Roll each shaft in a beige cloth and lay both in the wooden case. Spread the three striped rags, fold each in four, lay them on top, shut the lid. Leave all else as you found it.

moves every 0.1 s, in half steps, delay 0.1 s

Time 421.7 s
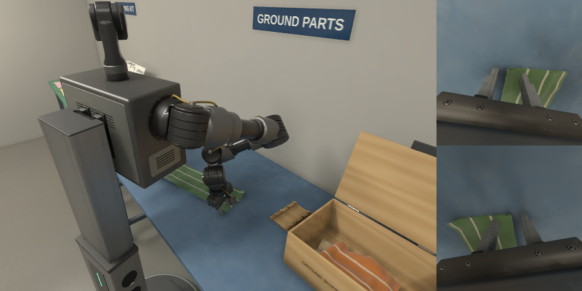C529 R506696462517596521440527424040e548606466 L426696526517596521560473575040e418605568

R487506481e486504512
R489504484e493504507 L488504486
R490494486e484490520 L488492486e530488489
R492482488e475476536 L490478488e556466480
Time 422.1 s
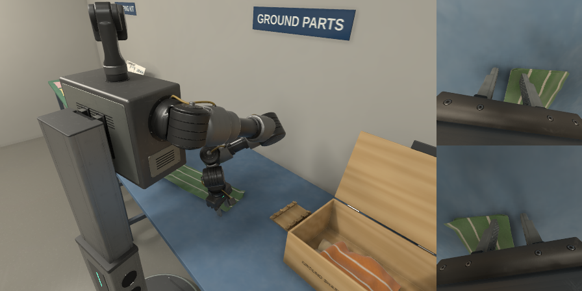C529 R505696461516596521440526424042e546605469 L424696524517596521560473576041e421606566

R495468495e464458553 L497464495e571446476
R500462500e464448553 L500458502e563438479
R504462511496496501500e498444520 L504458513495500503500e505432515
R506462521493492503500 L506458523493500507500e446432553
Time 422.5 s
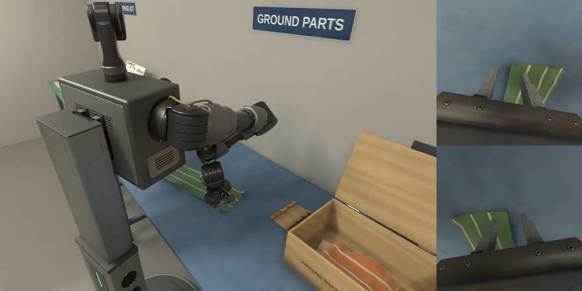C529 R504690460516597520440526424042e539598478 L423689523516597520560474576042e433598562

R510466534489486506503 L512456535490500510500e396432579
R514464545484482509500 L517452544486500512500e368430578
R519466552484482511500 L520452548484500511500e371430564
R519464554484480511500 L519452550484500511500
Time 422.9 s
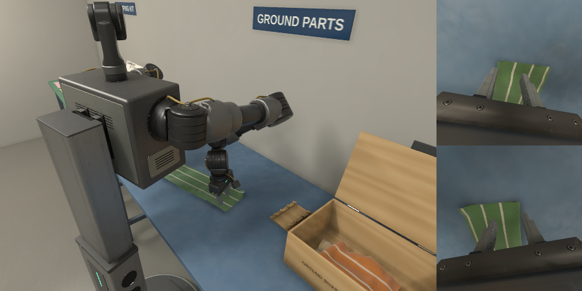C529 R506683467510599513447516417045e551587471 L426680531509599513561484577042e418584574

R519466552484480511500 L519452550486500510500
R518466548484482509500 L518454548486500510503
R515474539488486508503 L515462539488500508500
R511480528491490506500 L511472528491500506500
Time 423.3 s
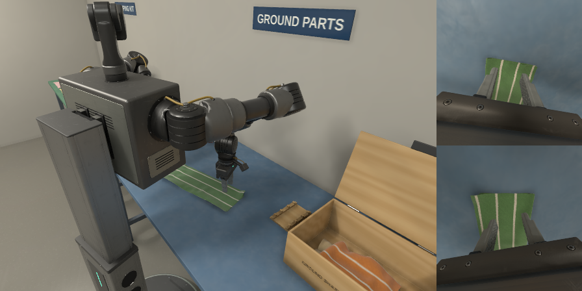C529 R510676477502600503457503410045e558575463 L430671540502600503562496578042e400571581

R505490515 L505484515
hold
L500500500
R500500500
hold
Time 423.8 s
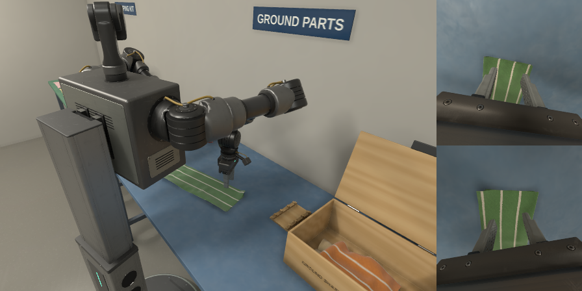C529 R511674480500600500460500408048e559572462 L431668543500600500562500578045e396566582

hold
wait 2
R501506508500484500500
R501510516500470500500
R502512523500462500500
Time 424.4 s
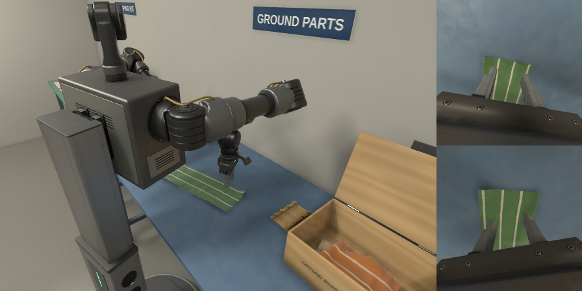C529 R511675481500600500466500406048e559572462 L431668543500600500562500578045e396566581

R502512525500462500500
R502512525500460500500e492502513
R502512523500460500503e487500514
R502512523500462500500
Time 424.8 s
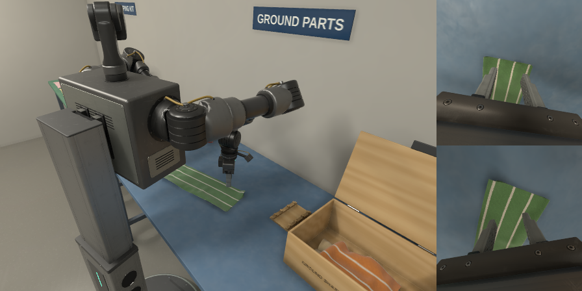C529 R511677486500600500492500400048e557574464 L431668543500600500562500578045e396566582

R502514523500462500500
R502512523502462500500
R502512523502462500500
R502512523500462500500
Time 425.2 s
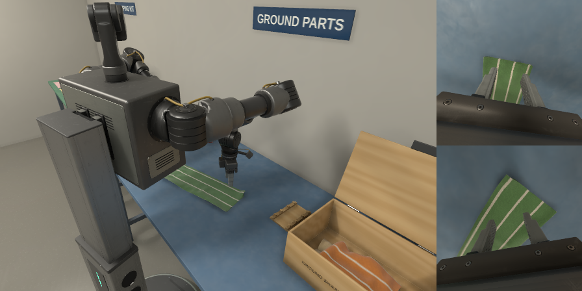C529 R512680490500600500519500402051e556574467 L431668543500600500562500578045e396566581

R502512523500462500500
R502512523500460500500
R502512525500460500500
R502512525500462498500
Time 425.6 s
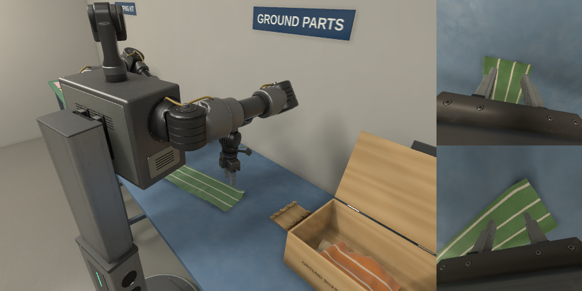C529 R512682495500600500545500410051e554575469 L431668543500600500562500578045e396566581

R500512522502462500503e495518503
R500514520502462500500e495520503
R503514517500462500500
R501518516500464500500
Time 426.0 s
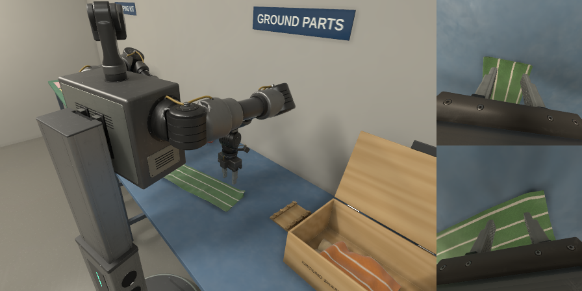C529 R512685499500600500567500425054e552578470 L431668543500600500562500578045e396566582

R501520516500470500500
R500532514500482500500
R500540510e494538501
R501542504e497552493
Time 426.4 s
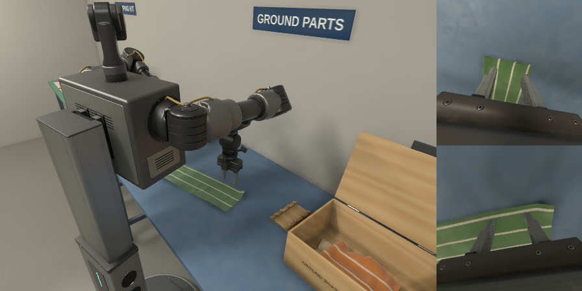C529 R512690502500600499579500438054e550581473 L431668543500600500562500578045e396566581

R502538500e500546490
R500528498
R498516500
R498508500
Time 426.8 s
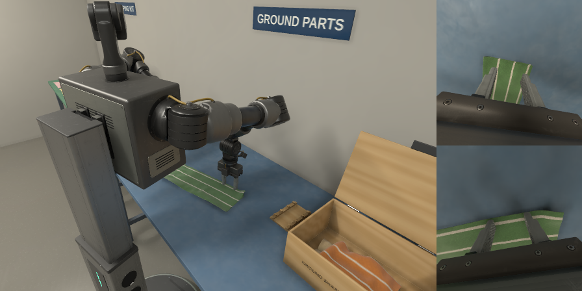C529 R513697502500600499579500438054e549589472 L431668543500600500562500578045e396566582

R500504500500500500497
R500504500
hold
hold
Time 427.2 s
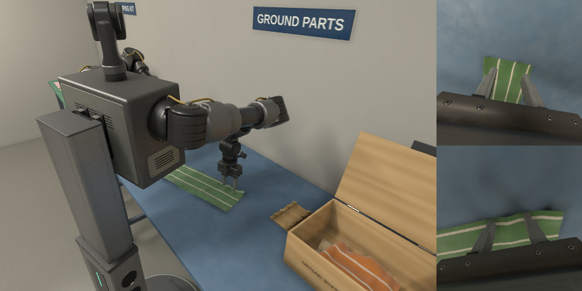C529 R513697503500600499579500438052e549590472 L431668543500600500562500578045e396566582

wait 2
R498504502500500500497
R497504504500500500490
R495504503500500500490
R495504503500500500490
R495504503
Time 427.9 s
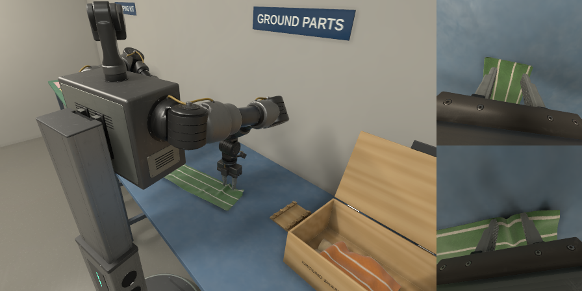C529 R512697503500600500579500438042e549590472 L431668543500600500562500578045e396566582

R493504505500502500493
R493504505
R493504503500500500495
R495504503
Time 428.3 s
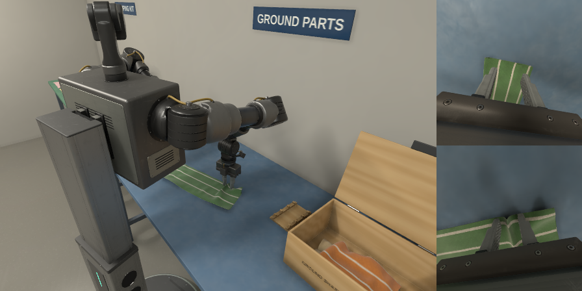C529 R511697504500600500578500438032e548590473 L431668543500600500562500578045e396566582

R495504503500500500495
R493504505
R493504505500500500494
R493504505
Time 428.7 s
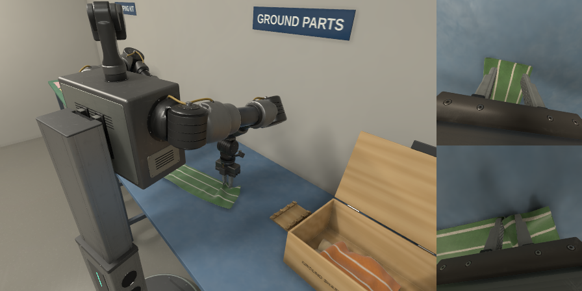C529 R510697505500600500578500438022e547590474 L431668543500600500562500578045e396566582

R493504503500500500494
R493504503
R493504503
hold
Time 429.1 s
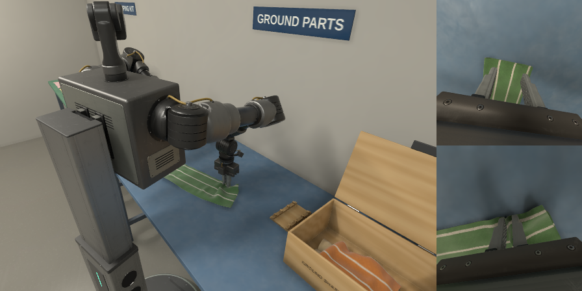C529 R509697506500600500579500438012e546590475 L431668543500600500562500578045e396566582

hold
hold
R502504498500500500506
R505504497500500500511
R505504495
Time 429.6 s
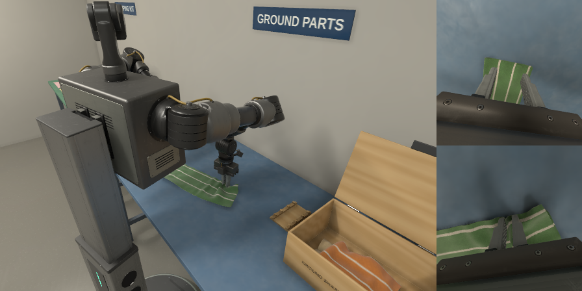C529 R509697506500600500579500438012e545590475 L431668543500600500562500578045e396566582

R507504493500500500513
R507504493
R507504493500500500505
R507504493
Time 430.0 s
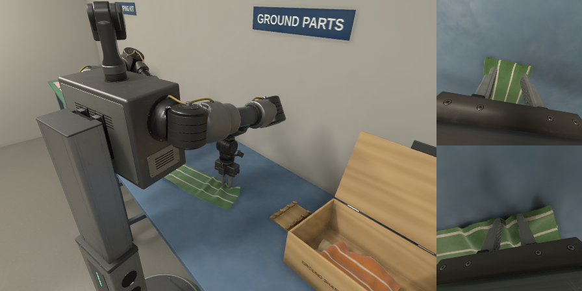C529 R510697505500600500579500438034e546590474 L431668543500600500562500578045e396566581

R507504493500500500506
R507504493
R507504493500500500505
R507504493
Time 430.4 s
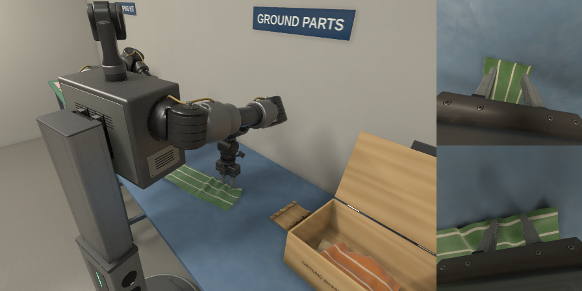C529 R511697504500600500579500438044e547590473 L431668543500600500562500578045e396566582

R507504493500502500506
R507504493
R507504493500500500506
R507504493
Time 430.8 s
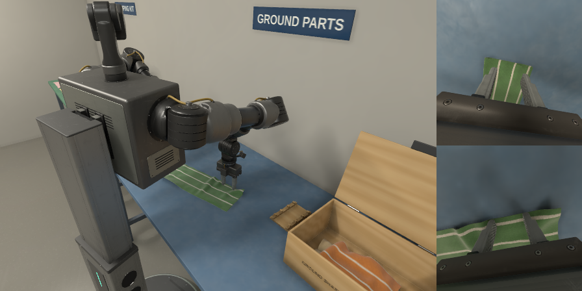C529 R512697503500600500578500438055e549590472 L431668543500600500562500578045e396566581

R507504493
hold
R503502496
R500490498
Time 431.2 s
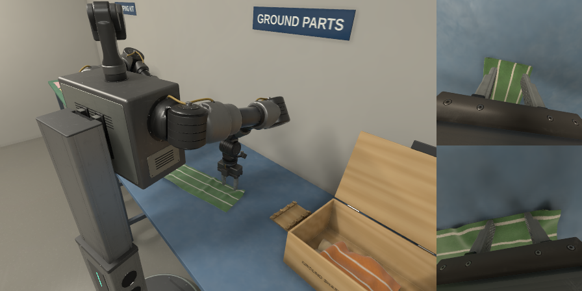C529 R513697503500600500579500438056e549590471 L431668543500600500562500578045e396566582

R498478498
R492468501
R481466503
R462470507
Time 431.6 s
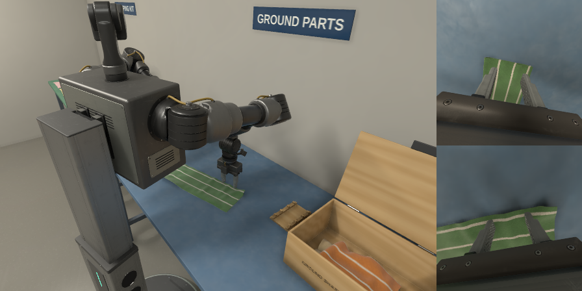C529 R512693503500600500579500438056e550587471 L431668543500600500562500578045e396566582

R445476513
R432478514
R426480515e451490546
R424478515
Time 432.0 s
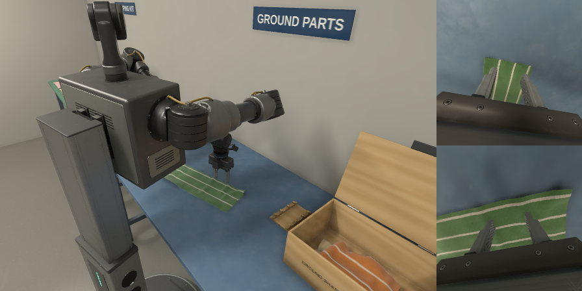C529 R501688505500600500579500438056e545585477 L431668543500600500562500578045e396566581

R425480513
R425478513
R431482512
R441484512
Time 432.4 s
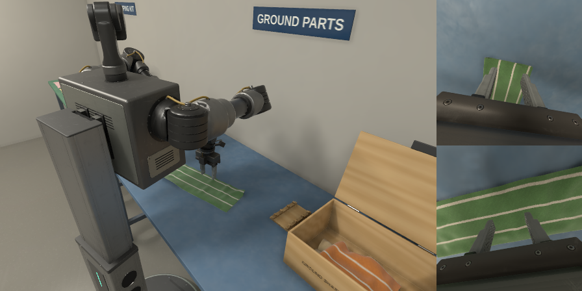C529 R486684508500600500579500438056e535584485 L431668543500600500562500578045e396566581

R456488508
R475492504
R492498501
hold
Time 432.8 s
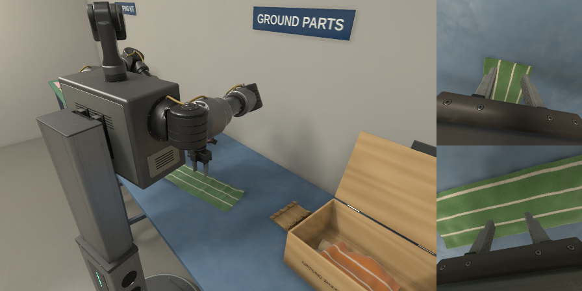C529 R478682509500600500579500438056e528583490 L431668543500600500562500578045e396566581

hold
hold
R498512500
R494524499
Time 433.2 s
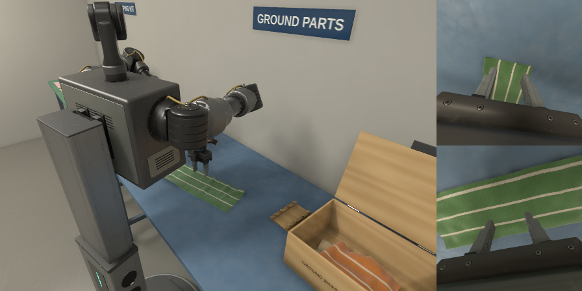C529 R478682509500600500579500438056e528583490 L431668543500600500562500578045e396566581

R494536499
R494540499
R498544500
R498542500
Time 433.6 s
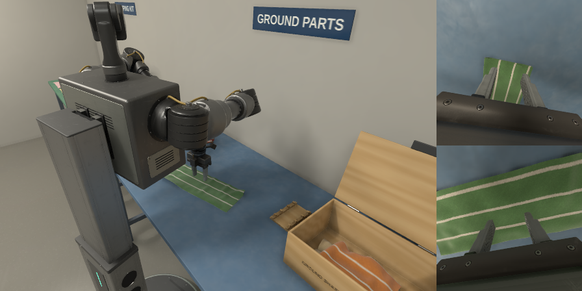C529 R477689509500600500579500438056e526588490 L431668543500600500562500578045e396566581

R500538500
R500532500
R500524498
R500514500
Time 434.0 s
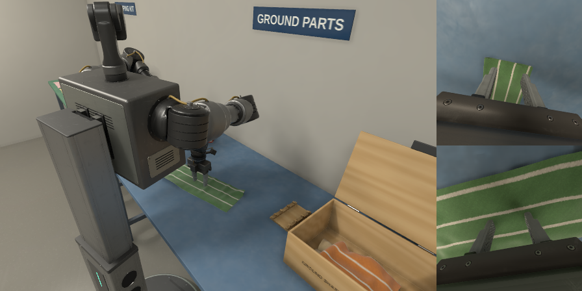C529 R477696509500600500579500438056e525594489 L431668543500600500562500578045e396566581

R500508500
hold
hold
R500506500500500500495
hold
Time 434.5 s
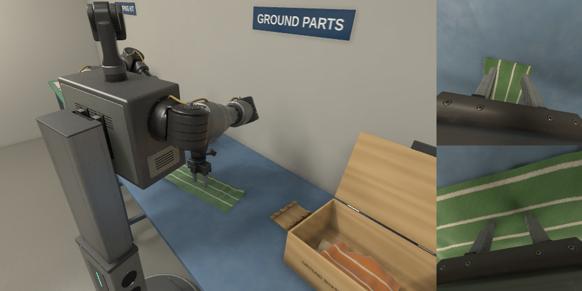C529 R477698509500600500579500438056e525595489 L431668543500600500562500578045e396566581

hold
hold
R500506498500502500495
hold
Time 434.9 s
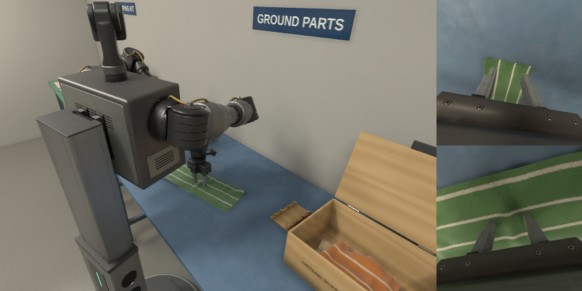C529 R477698509500600500579500438051e524595489 L431668543500600500562500578045e396566581

hold
hold
R500506498498500500495
hold
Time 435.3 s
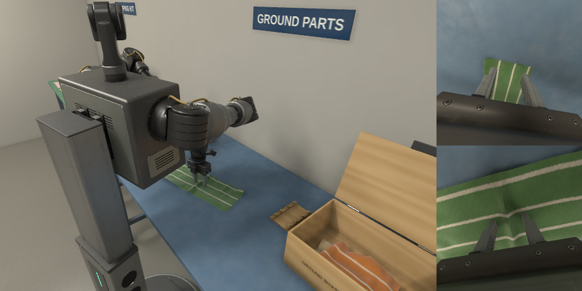C529 R477698509500600500578500438042e524595489 L431668543500600500562500578045e396566581

hold
hold
R500506498500500500496
hold
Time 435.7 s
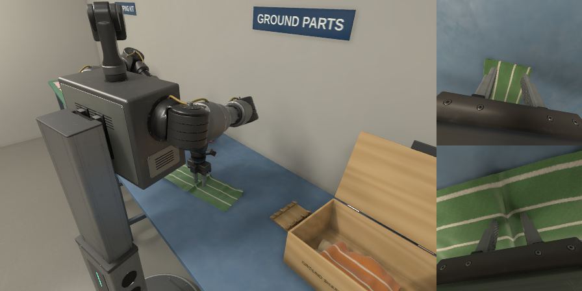C529 R477698509500600500578500438038e524595489 L431668543500600500562500578045e396566581

hold
hold
R500506498500500500495
hold
hold
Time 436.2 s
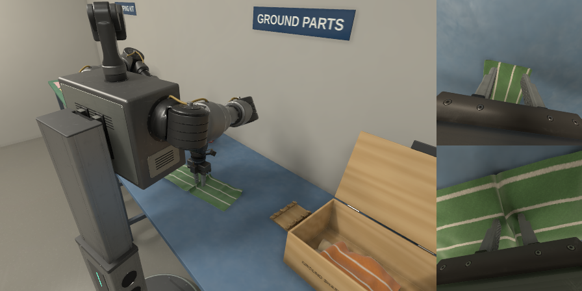C529 R477698509500600500578500438033e524595489 L431668543500600500562500578045e396566581

hold
R500506498498500500495
hold
hold
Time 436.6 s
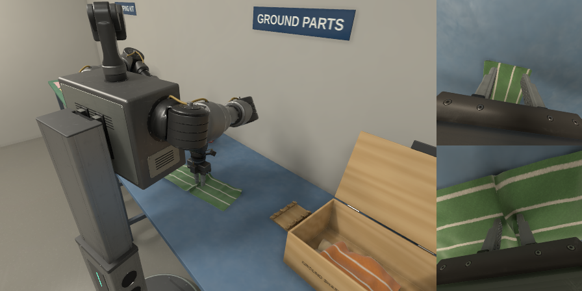C529 R477698509500600500578500438028e524595489 L431668543500600500562500578045e396566581

hold
R502506498500500502495
hold
R502506498500500500500
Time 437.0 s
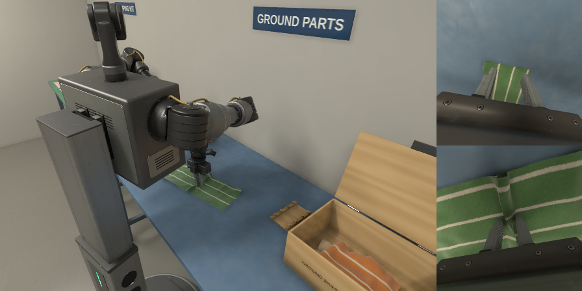C529 R477698509500600500578500438024e524596489 L430668543500600500562500578045e396566581

hold
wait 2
R502506498500500500494
hold
hold
